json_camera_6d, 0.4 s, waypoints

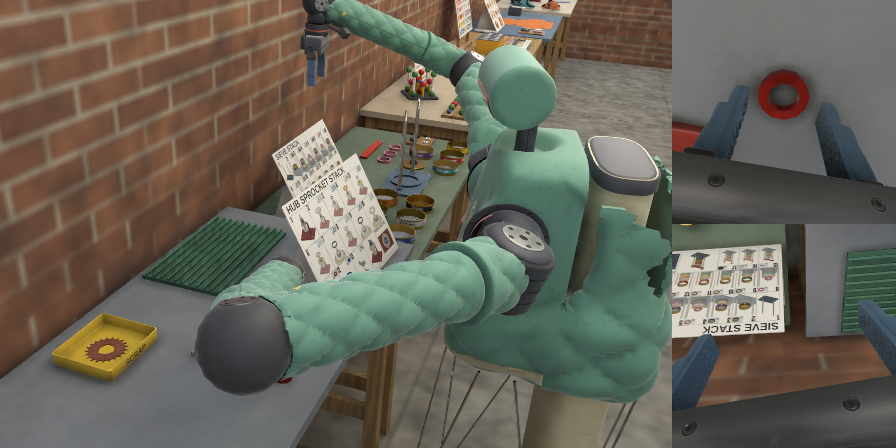R -57 -424 1947, -4 90 44, -20 42 -88, 110. L -111 292 1406, -4 90 44, -37 40 -84, 54. Base. Camera 1738, 4 -90 -44
{"right": {"position": [-0.057, -0.424, 1.947], "rotation": [0.980, 0.121, -0.161, -0.198, 0.424, -0.884], "gripper": 0.110}, "left": {"position": [-0.111, 0.292, 1.406], "rotation": [0.928, 0.196, -0.316, -0.370, 0.397, -0.840], "gripper": 0.054}, "base": [0.000, 0.000, 0.000]}

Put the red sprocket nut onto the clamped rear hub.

{"right": {"position": [-0.057, -0.424, 1.947], "rotation": [0.980, 0.120, -0.162, -0.198, 0.424, -0.884], "gripper": 0.110}, "left": {"position": [-0.112, 0.308, 1.414], "rotation": [0.928, 0.197, -0.315, -0.370, 0.397, -0.840], "gripper": 0.054}, "base": [0.000, 0.000, 0.000]}
